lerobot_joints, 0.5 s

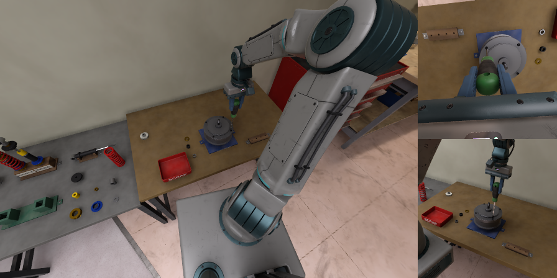R joints 52 25 49 112 -22 55 -2, 487 -96 279, -3 1 -100, -16 99 1, 31. Torso joints 597. Base. Head -12 55. Camera -6 135 796, 55 -12 -82, -22 -98 0
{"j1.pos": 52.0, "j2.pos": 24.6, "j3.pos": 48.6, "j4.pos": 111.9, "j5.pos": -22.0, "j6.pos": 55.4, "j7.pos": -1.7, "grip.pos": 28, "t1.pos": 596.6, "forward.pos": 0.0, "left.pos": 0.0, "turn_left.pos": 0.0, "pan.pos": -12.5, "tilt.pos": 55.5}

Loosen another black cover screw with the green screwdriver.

{"j1.pos": 42.1, "j2.pos": 20.5, "j3.pos": 34.2, "j4.pos": 112.3, "j5.pos": -11.8, "j6.pos": 52.4, "j7.pos": 56.3, "grip.pos": 19, "t1.pos": 596.2, "forward.pos": 0.0, "left.pos": 0.0, "turn_left.pos": 0.0, "pan.pos": -12.4, "tilt.pos": 55.5}
